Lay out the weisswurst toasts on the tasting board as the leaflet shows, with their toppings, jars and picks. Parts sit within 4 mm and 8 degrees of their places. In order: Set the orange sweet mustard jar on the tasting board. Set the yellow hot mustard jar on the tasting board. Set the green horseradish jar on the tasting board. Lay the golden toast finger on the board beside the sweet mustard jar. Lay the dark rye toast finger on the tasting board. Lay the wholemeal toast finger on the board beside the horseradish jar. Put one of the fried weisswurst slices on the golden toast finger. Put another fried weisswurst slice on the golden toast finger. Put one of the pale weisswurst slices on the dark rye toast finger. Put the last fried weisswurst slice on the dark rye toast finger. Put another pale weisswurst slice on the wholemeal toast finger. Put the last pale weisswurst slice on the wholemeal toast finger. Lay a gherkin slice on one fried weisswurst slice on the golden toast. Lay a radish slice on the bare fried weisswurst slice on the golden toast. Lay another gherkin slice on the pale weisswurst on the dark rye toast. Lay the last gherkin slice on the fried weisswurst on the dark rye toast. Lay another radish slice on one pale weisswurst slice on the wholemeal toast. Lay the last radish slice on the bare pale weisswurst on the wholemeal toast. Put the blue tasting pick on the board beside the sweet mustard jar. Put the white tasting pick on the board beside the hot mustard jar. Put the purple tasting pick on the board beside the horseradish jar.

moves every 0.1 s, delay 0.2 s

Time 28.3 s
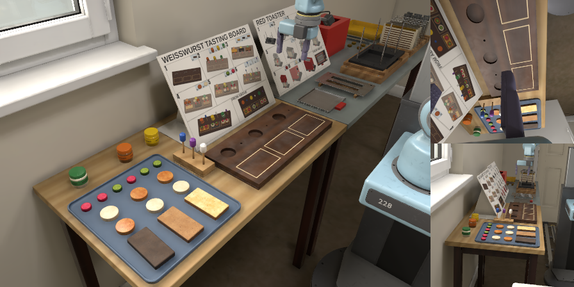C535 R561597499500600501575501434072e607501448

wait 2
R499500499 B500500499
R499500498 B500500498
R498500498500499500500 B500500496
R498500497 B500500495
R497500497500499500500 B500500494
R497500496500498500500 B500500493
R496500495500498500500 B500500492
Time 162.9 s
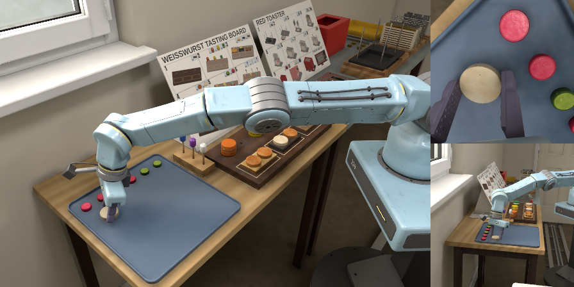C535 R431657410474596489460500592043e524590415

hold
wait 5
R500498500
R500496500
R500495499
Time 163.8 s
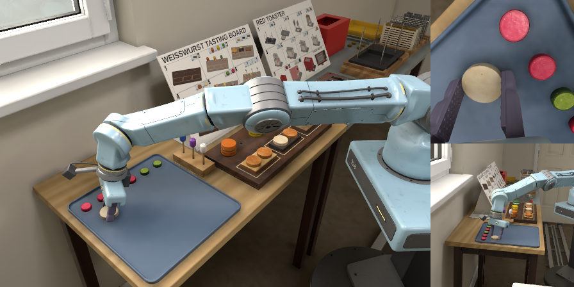C535 R431657410474596489460500592043e524589415

R500495500
R500497500
hold
hold
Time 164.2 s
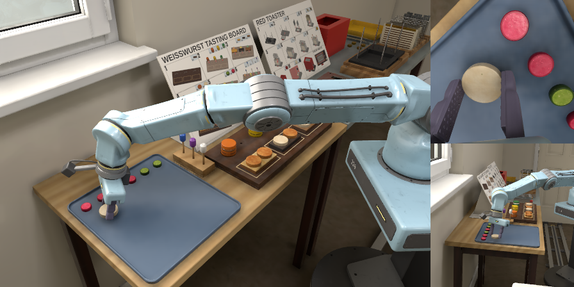C535 R431655410474596489460500592043e524588415

R504490502
R509480505500499500500
R517473511500497500500
R525473517500496500500
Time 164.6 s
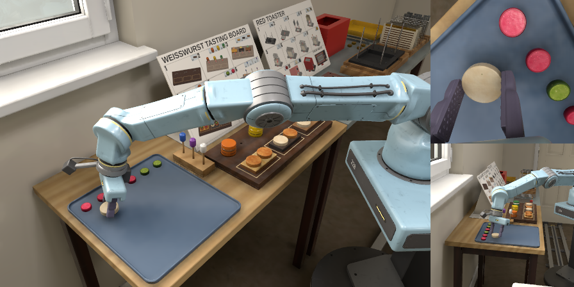C535 R433651411474596489459499591043e525581413

R532474523500495500500
R538478527501493499500
R541484530501492498500
R543486532501492499500
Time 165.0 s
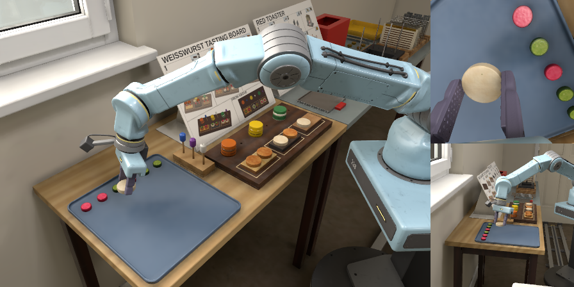C535 R446641420475596488452499588043e532557414

R543489532500492499500
R544490533500492499500
R544492533500493499500
R544493532500493499500
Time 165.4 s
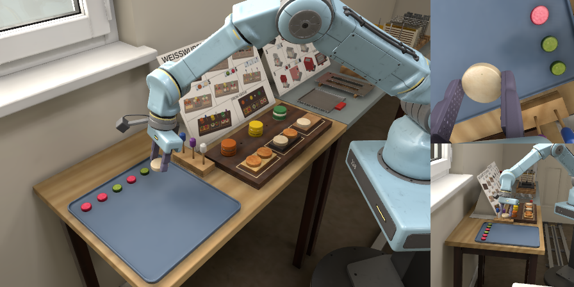C535 R465636434477596485442499581043e541539423

R544494533500492499500
R544494533500492499500
R544495532500493499500e522479530
R544496532500493499500e523481530
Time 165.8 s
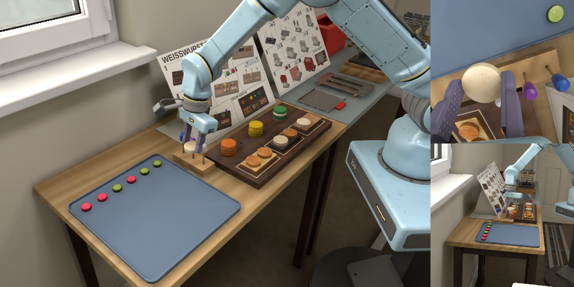C535 R484633447480596483433499574043e550527435

R544496533500493499500e522483528
R543496533500493499500e522485526
R544496533500492499500e523486526
R545496532500492500500
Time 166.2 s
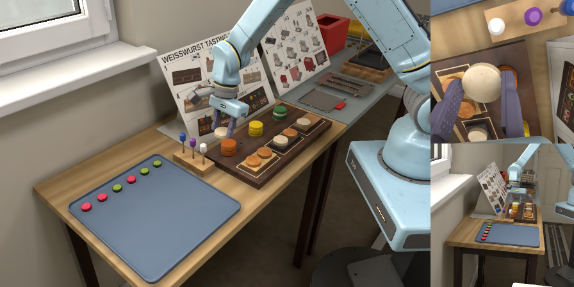C535 R503631461482597482425499566043e560519447

R544496532500493500500
R544497532500493499500
R544497531500492499500
R544497531500493500500
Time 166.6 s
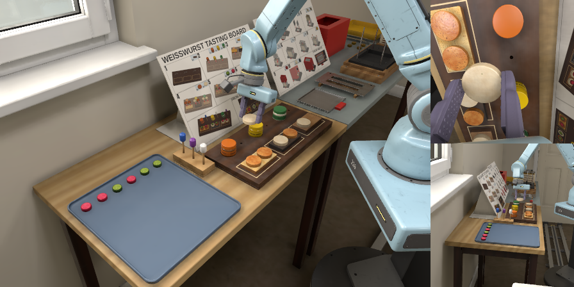C535 R523629475485597480418499557043e571514458

R545498532500493500500
R544500532499492500500
R545501531499492499500
R545502531500492500500
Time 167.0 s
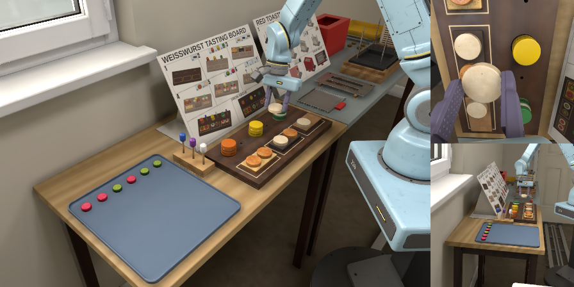C535 R543629488487597478412499547043e581512466

R544506530500491500500
R544511530499491500500
R539520527499492500500
R532530521500494500500
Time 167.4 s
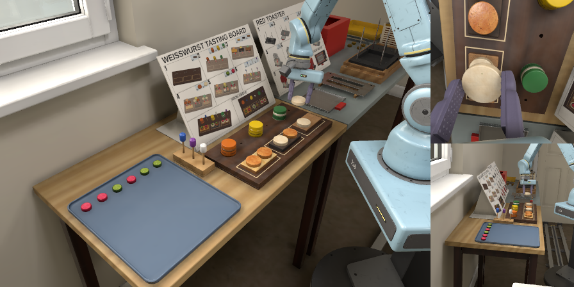C535 R562631501490596475406499535043e588513476

R522536514500495499500
R512534508
R505527503
R501518501
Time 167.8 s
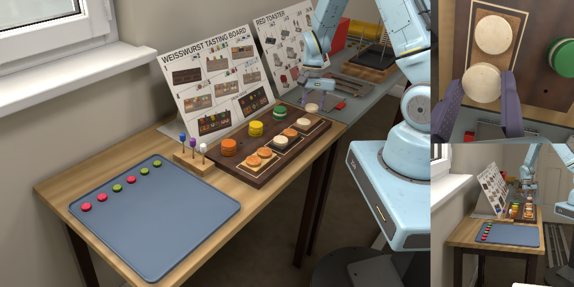C535 R573645508492596474404500528043e589522490

R501510500
R500504500
hold
hold
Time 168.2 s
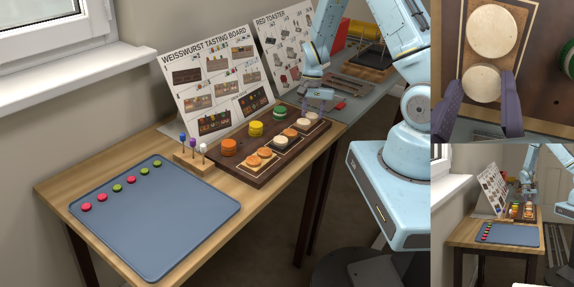C535 R573650508492596474404500528043e588525494

R500500500500500500510
hold
hold
hold
hold
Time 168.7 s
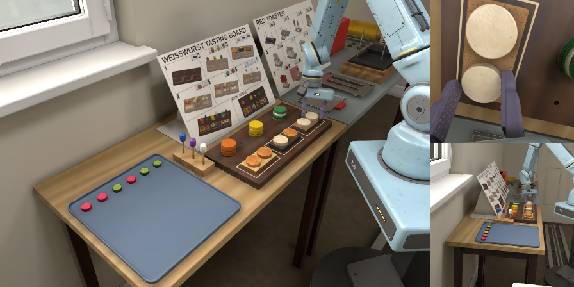C535 R573651508492596474404500528053e588525494

R499493501
R498482503e506488490
R491472501501500500500
R481465497501501500500
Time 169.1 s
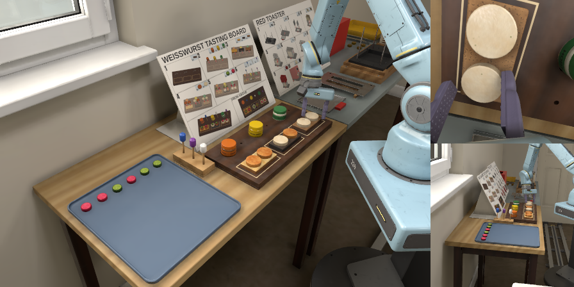C535 R573648509492596474404500528053e589523492

R469468489502503499500
R460474483502504498500
R454483478502504498500
R452488477503504498500
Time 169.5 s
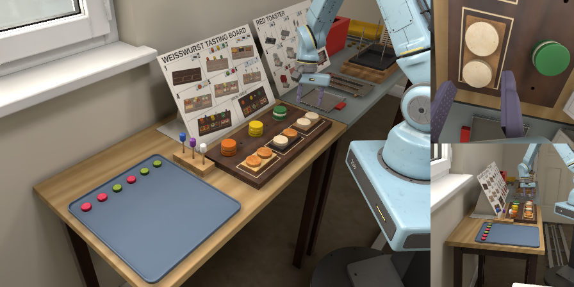C535 R563635506492597477405500531053e585515478

R450492475503504498500
R450495476503504499500
R450497477503503499500
R450497477503503499500
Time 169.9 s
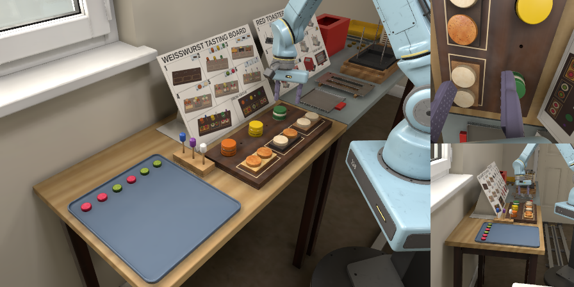C535 R542630496494598481407502537053e575515467

R449499477503504499500
R449500477503504499500
R450500477503504499500
R450500477502504499500
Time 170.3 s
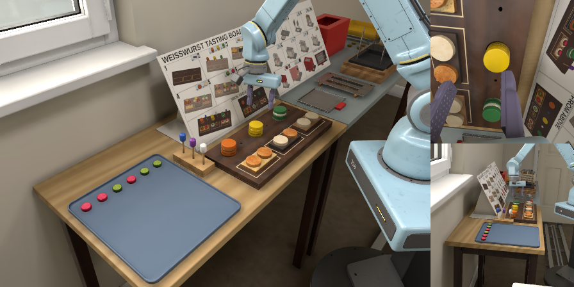C535 R520629486495599486409501542053e563519456

R450501477503504499500
R450503477503504499500
R450504477503504499500e475524482
R450505477503504499500
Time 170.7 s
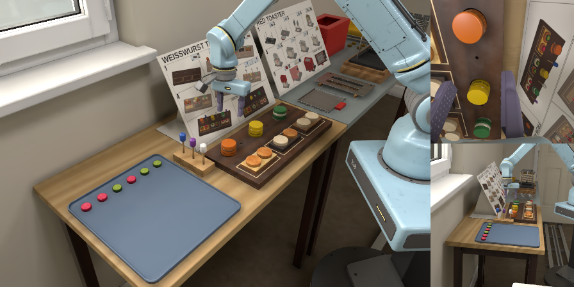C535 R498629476497599490412502548053e551527447

R450507477503504499500
R451508477503504500500
R452513478503504500500
R453519479503504499500
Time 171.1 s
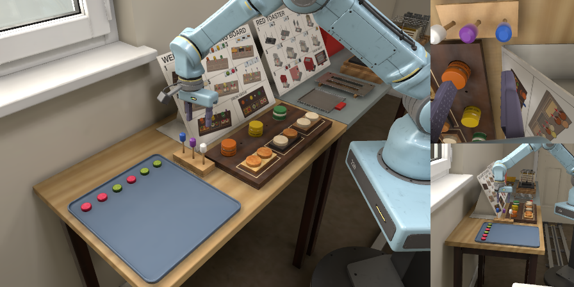C535 R476631466498600495415501553053e540541439

R459528482503504499500
R467538486503503500500
R479539491
R490534496
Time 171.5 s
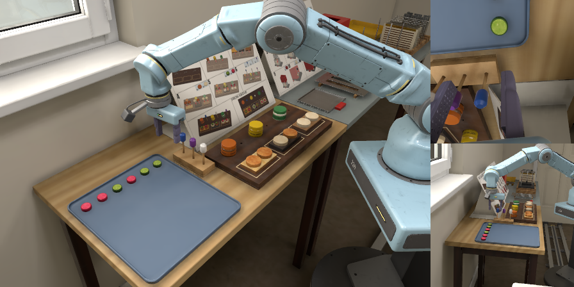C535 R457641458500600499419500558053e528562434

R497521500
R499509501
R500501501
hold
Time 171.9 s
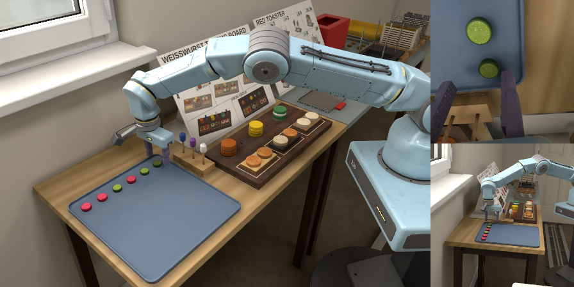C535 R453653456499600500419499559053e526571435

R500500500500500500483
R501504500
R502509501
R503512501
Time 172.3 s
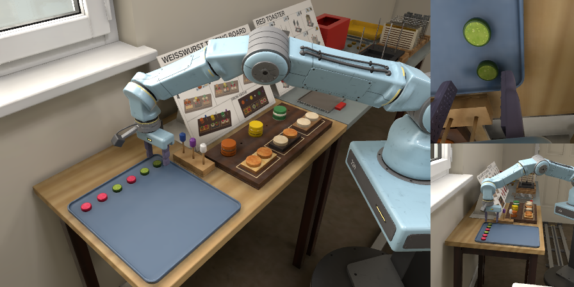C535 R453653456499600500419499559051e526571435

R502512500
R501508499
hold
hold
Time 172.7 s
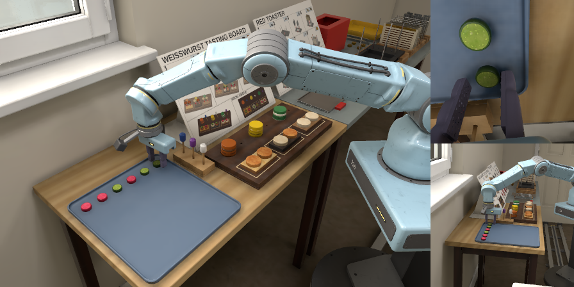C535 R454658456499600500419499559036e525573435

R500500500500500500492
hold
hold
hold
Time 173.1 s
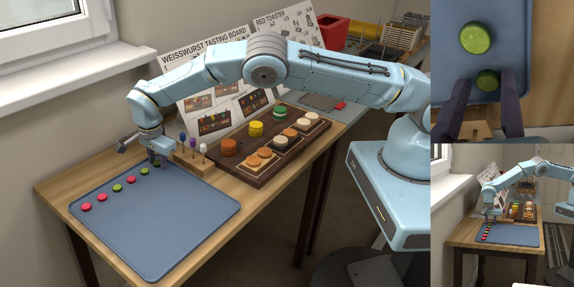C535 R454658456499600500419499559032e525573435

hold
hold
hold
R500500500500500500497
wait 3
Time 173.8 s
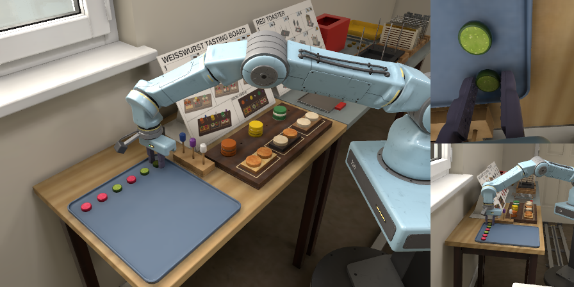C535 R454658456499600500419499559025e525573435

hold
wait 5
R500498500
R500497500
R500495500
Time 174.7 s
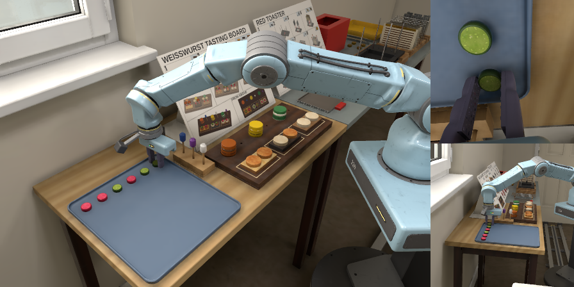C535 R454658456499600500419499559025e525573435

R500495500
hold
hold
R500499500
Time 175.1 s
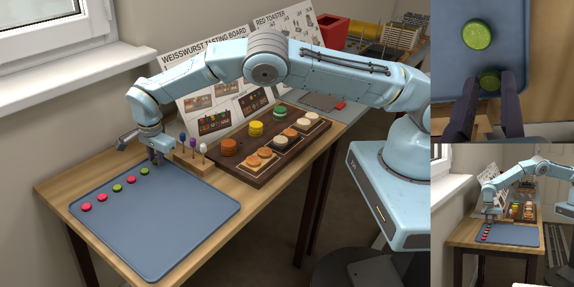C535 R454656456499600500419499559025e526571434

R501490500
R503479500
R510466498
R518460496
